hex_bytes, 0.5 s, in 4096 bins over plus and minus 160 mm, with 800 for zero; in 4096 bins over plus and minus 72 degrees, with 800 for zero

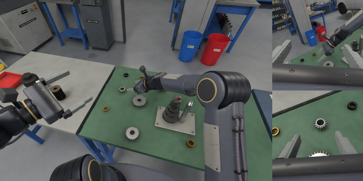R -19 585 547, -63 64 44, 58 1 82, 73. L -189 307 290, 66 7 75, 70 30 -65, 110. Base. Camera 700, 0 75 66, 100 0 0

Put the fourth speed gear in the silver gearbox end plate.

88484AC1981475F7EC5617F87F47FC800800800000800800800
